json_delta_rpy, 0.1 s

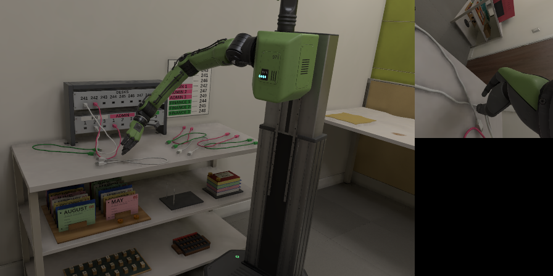R 337 -562 805, 45 -36 -81, 63 78 0, 11, tips 15 29 125, 15 66 125, 6 43 74, -10 40 66. Base. Camera 1230 667 1352, -73 -62 -30, -66 75 7

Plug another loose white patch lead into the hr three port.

{"arm": {"position": {"x": 1.0, "y": -0.1, "z": -5.8}, "rotation": {"roll": -1.0, "pitch": -1.3, "yaw": -1.0}, "grip": 0.12}}
